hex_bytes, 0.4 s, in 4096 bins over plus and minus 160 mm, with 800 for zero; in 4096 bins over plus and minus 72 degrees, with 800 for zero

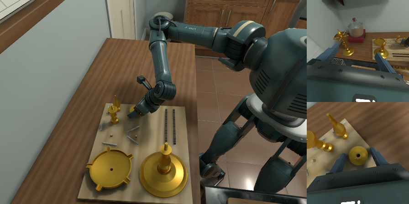R -64 637 598, -53 78 32, 50 -1 87, 74. L 335 248 147, -91 37 -16, -2 37 93, 110. Base. Camera 667, 1 70 71, 100 -1 0

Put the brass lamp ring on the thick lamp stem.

8008018008088017F6D63800800800800800800000800800800
